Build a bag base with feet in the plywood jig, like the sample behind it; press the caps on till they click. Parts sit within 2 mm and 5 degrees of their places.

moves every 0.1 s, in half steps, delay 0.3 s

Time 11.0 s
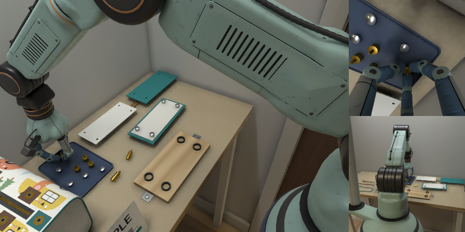C541 R422627365500600500417500556010t500488646i511507646m488507646e490517339

R571456474
R586478469
R592492466
R594496466
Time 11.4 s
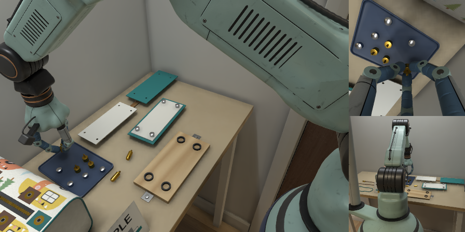C541 R429616363499600500417499556010t500488646i511507646m488507646e498503337

R594500466
R594500466
R592500466
R594500466
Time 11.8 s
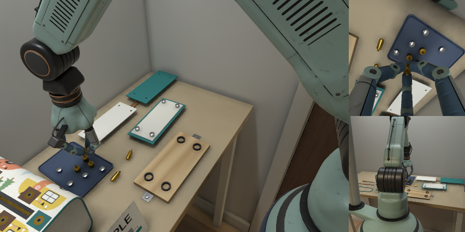C541 R450615355499600500417499556010t500488646i511507646m488507646e510490333

R594500464
R594500464
R590504467
R586510469
